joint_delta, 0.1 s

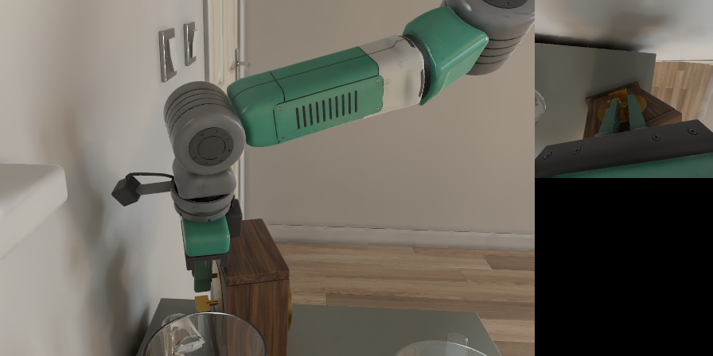R joints -72 47 77 56 -65 -77 5, 442 297 957, 8 -28 -96, 24 -93 29, 15. Torso joints 440. Camera 353 838 1300, 1 -93 -36, -100 -2 2

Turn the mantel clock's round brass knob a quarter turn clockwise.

R486505552559569508420485 T502
